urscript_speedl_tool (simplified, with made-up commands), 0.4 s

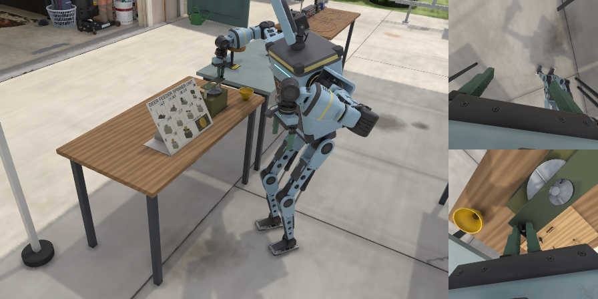R 24 926 2235, 0 100 0, -88 0 -47, 13. L 263 753 1220, 0 100 0, -34 0 94, 110. Base. Camera 1134, 3 55 83, 100 -5 0

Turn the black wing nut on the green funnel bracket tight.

right: speedl(in_tool([0.000, 0.001, 0.000, 0.01, 0.00, 2.09]), a=5)
right: rq_move(255)
left: speedl(in_tool([0.000, 0.000, 0.000, 0.00, 0.00, 0.00]), a=5)
left: rq_move(0)
set_base([0.000, 0.000, 0.000])
